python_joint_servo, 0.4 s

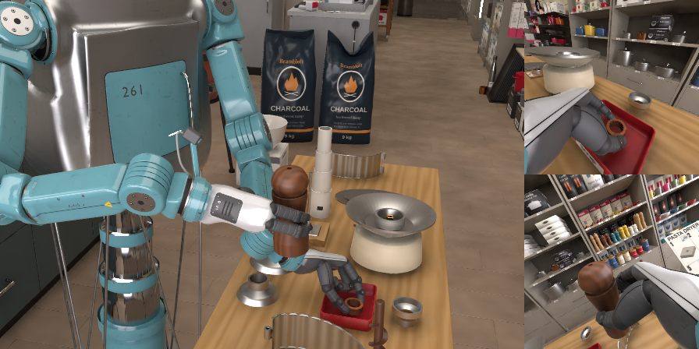R joints 39 30 -34 91 69 -37 49, 584 -81 1080, 7 91 -40, 100 -8 0, 38, tips 15 20 124, 21 72 125, 4 74 125. L joints 33 -2 -53 48 -36 -75 164, 560 147 801, 72 -2 -69, -4 -100 0, 19, tips 15 -23 124, 15 -70 125, 6 -45 63. Torso joints 398. Base. Camera 1131 -717 1490, -64 67 -38, 72 70 2
right.servo_j([0.689, 0.531, -0.599, 1.581, 1.201, -0.646, 0.862])
right.gripper.move(0.038)
right.move_thumb(0.015, 0.020, 0.124)
right.move_index(0.021, 0.072, 0.125)
right.move_middle(0.004, 0.074, 0.125)
left.servo_j([0.583, -0.043, -0.921, 0.830, -0.629, -1.314, 2.868])
left.gripper.move(0.019)
left.move_thumb(0.015, -0.023, 0.124)
left.move_index(0.015, -0.070, 0.125)
left.move_middle(0.006, -0.045, 0.063)
torso.move(0.398)
base.move(0.000, 0.000, 0.000)

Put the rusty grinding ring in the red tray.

right.servo_j([0.689, 0.531, -0.599, 1.582, 1.201, -0.646, 0.863])
right.gripper.move(0.023)
right.move_thumb(0.016, 0.040, 0.119)
right.move_index(0.020, 0.060, 0.122)
right.move_middle(0.004, 0.066, 0.123)
left.servo_j([0.582, -0.042, -0.921, 0.833, -0.629, -1.315, 2.867])
left.gripper.move(0.024)
left.move_thumb(0.015, -0.019, 0.124)
left.move_index(0.015, -0.073, 0.125)
